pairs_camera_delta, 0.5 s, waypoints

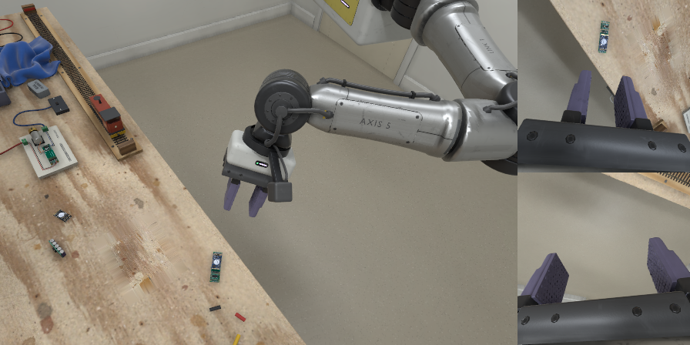R -307 -391 726, -8 67 74, -91 -35 21, 94. L -26 45 559, -34 81 47, -94 -28 -20, 30. Camera 588, 9 -64 -76

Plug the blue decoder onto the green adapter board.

done
